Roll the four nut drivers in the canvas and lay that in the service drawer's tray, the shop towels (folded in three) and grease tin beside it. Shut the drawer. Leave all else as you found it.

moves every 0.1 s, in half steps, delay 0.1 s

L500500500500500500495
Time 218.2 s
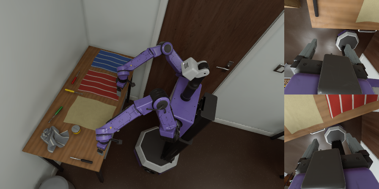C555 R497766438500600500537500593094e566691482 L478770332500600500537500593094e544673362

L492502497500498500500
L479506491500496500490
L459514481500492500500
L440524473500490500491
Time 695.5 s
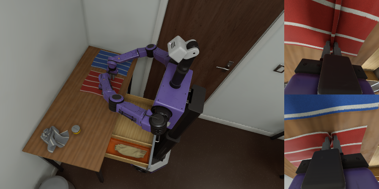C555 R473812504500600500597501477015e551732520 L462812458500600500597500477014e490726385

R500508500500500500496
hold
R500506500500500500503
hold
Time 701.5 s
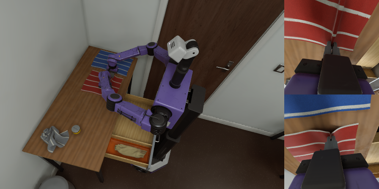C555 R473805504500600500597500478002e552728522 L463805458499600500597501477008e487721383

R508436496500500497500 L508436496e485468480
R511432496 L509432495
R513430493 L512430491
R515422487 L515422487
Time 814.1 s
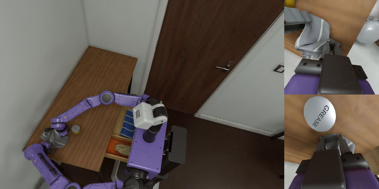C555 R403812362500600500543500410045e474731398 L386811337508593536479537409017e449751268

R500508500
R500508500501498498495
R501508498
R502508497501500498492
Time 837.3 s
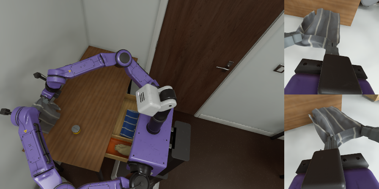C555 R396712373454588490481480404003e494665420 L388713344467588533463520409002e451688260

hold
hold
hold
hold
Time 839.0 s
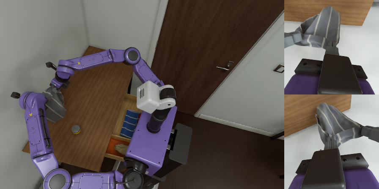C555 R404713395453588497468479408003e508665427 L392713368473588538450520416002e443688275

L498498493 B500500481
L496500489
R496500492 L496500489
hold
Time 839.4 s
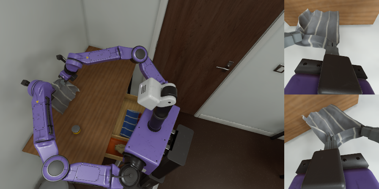C555 R410713406453588500461479410003e516665430 L395712380475588539444520419002e439688283

hold
hold
hold
hold
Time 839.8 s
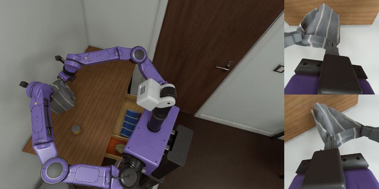C555 R409713405453588500461480410003e515665430 L395713379475588540445520419002e439688282

hold
hold
hold
hold
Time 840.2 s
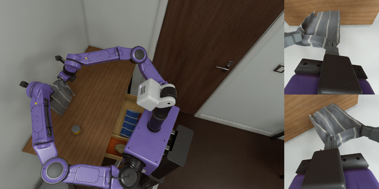C555 R409713405453588500461480410003e515665430 L395713379475588540445521419002e439688282

hold
hold
hold
R499502504 L500502503
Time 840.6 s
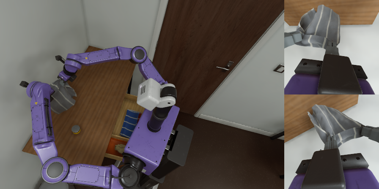C555 R409713405453588500461479410003e515665430 L395713379475588539445520419002e439688282

R499504512500498500500 L501502511502498501500
R496506525502494501500 L502506524500494503500
R492510537500490503500 L501510534500490503500
R491516551502488504500 L503516545502488504500
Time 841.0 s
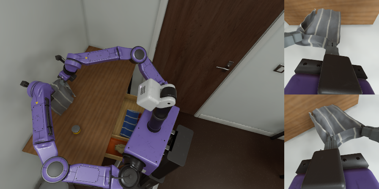C555 R409713406453588499463480409003e515666431 L395713380474588540446521419002e439687284

R488522561502486504500 L501522554502486504500
R487526566502486504500 L503528558503484505500
R488530564502486504500 L504530559503484505500
R492532562502486504500 L505532555502486504500e508510552
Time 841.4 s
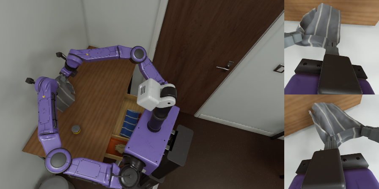C555 R407717417451587496471480406003e516671435 L395717389469587538452520414002e440687292

R495534555502488504500 L505534552502488504500e507516549
R499534550502490504500 L507536546500490503500
R502538542500492503500 L508538542500492503500
R505542539502494501500 L509540537502494501500
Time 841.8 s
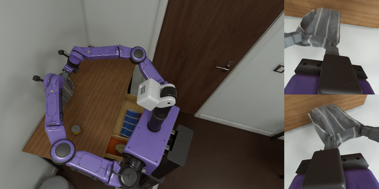C555 R405723427450586493479480404003e517676440 L396723399464586536459520411002e442689301

R504544537502494501500 L508544535502494501500
R504546534502494501500 L510546533
R505548532 L509548530500496500500
R506550525500496500500 L510550526500496500500
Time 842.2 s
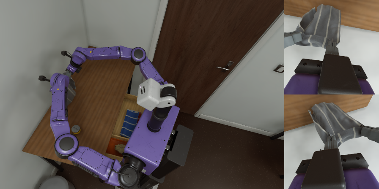C555 R406731434449586491483480403003e518681444 L397731406462586534462520410002e443692307

R505552519 L509552517500496500500e502524517
R507552511500498497500 L512552507500496500500e496526505
R513554503500498497500 L517552501500498497500
R532556492498498493500 L533556493501498493500
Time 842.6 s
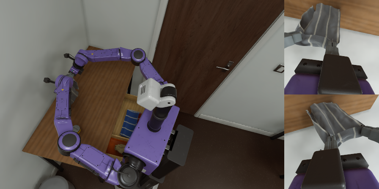C555 R407740438450586490485480403003e518685447 L399740410461586533464519409002e444696311

R551558487497500490500 L550558485499498492500
R570558481497500488500 L570562481497500488500
R582560480495500486500 L582562480495500486500e490512477
R586564478497500485500 L584564477495500483500e490516480
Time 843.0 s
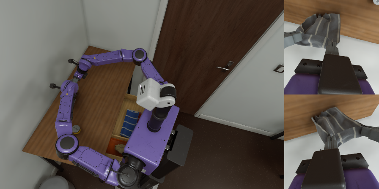C555 R415751436454588489484480403003e522687450 L407751408465588533466521408002e442698307

R586568478495500483500 L584566477495500483500e491522483
R583568479495498483500 L580568479495502483500
R580570479495498483500 L580572479495502483500
R580572479496500482500 L582572480495500483500
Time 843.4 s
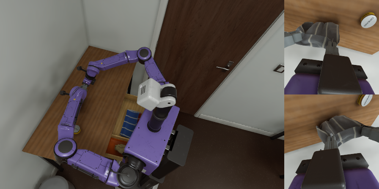C555 R430763432462592487482479404003e530688455 L422763404474592530468521408002e440701304

R583574479496500482500 L583572479495500481500e497530498
R583574479496500482500 L583574479495500481500e497536498
R583574479495500483500 L581574477495500481500
R580572479495500483500 L580572479495500483500
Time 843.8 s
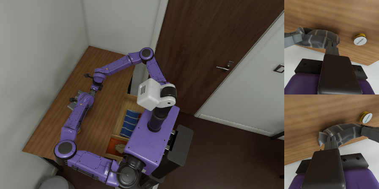C555 R445776429472595484480478404003e534691458 L437776400484595527470522407002e440706303

R580572479495500483500 L580572479497500485500
R579570480497500485500 L579570480497500488500e504534508
R579572480495500486500 L579570480497500488500e505540509
R576570481497498488500 L576568481497500488500e505538507
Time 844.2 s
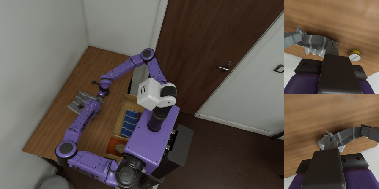C555 R460789425482597482477478405003e538694460 L452790396493597525472522407002e440711304

R573566481496498489500e509516505 L573566481497500488500e507538508
R568558482497500490500e508514503 L568560482497500490500e508534509
R558548484499500492500 L558550484497500490500e508532509
R551540487499500492500 L550540485498500493500e506524505
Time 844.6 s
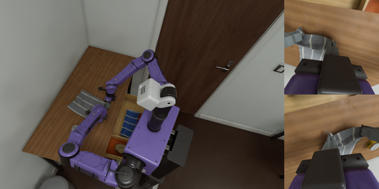C555 R473802422489597479476477406003e540697461 L465802393500597523473522406002e441718306

R541532489 L543532488499500494500
R536526490499500494500 L535524492499500494500
R529520492 L529520492
R521514493500500497500 L521514493
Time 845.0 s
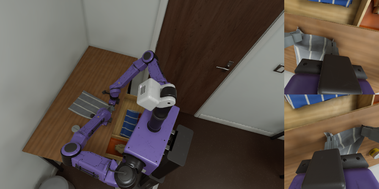C555 R481808419493597479475478406003e541700462 L473808391504597522474522406002e442722307

R514508495 L514508495
R507504498498500499500 L507504498
R506502499 L504502498
hold
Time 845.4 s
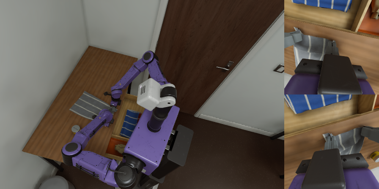C555 R484810418494597478475478406003e541700462 L476810390505597522474522406002e443723307

hold
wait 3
R498502499
R498504499
R500506500
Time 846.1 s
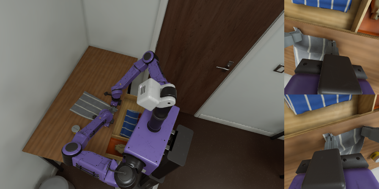C555 R484810418494597478475477406003e542701462 L477810390505597522474522406002e443723307

R500506500
R500506500501500498500
R500504500
R502502501500502500510
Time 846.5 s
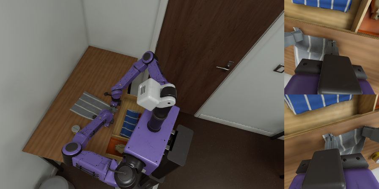C555 R484812418494597478475477406003e541701462 L477810390505597522474522406002e443723307

R503500502500506500507
R506502505500510500505
R506500505500512500500 L502500501
R508500506500512500507
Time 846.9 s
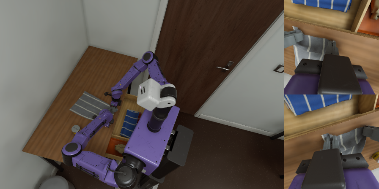C555 R485811419494597478472477407017e541701462 L477810390505597522474522406002e443723307

R508500506500512500500
R508502506501512498506
R507500508501512498500
R505502507503512500506
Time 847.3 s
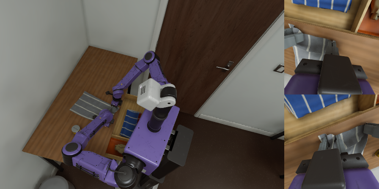C555 R486811420492598479465478409030e544701463 L477810390505597522474522406002e443723308

R505500507503514500500
R507500508503514500506
R507500508501512498500
R507500508500510500506
